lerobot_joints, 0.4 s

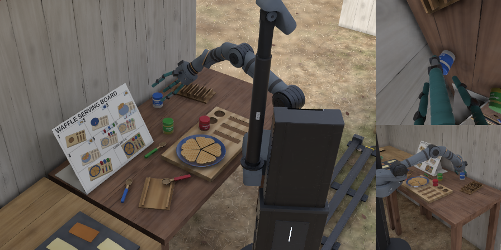R joints -8 -38 65 61 57 40 -16, 559 587 85, 1 75 -66, -1 -66 -75, 80. Torso joints 739. Base. Camera -1511 322 1468, 79 5 -61, 7 -100 0
{"j1.pos": -7.6, "j2.pos": -37.6, "j3.pos": 64.5, "j4.pos": 61.3, "j5.pos": 57.1, "j6.pos": 40.3, "j7.pos": -15.9, "grip.pos": 62, "t1.pos": 738.8, "forward.pos": 0.0, "left.pos": 0.0, "turn_left.pos": 0.0}

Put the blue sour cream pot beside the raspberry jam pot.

{"j1.pos": -12.0, "j2.pos": -34.2, "j3.pos": 69.4, "j4.pos": 56.0, "j5.pos": 57.2, "j6.pos": 38.7, "j7.pos": -14.3, "grip.pos": 62, "t1.pos": 738.9, "forward.pos": -0.1, "left.pos": 0.0, "turn_left.pos": 0.0}
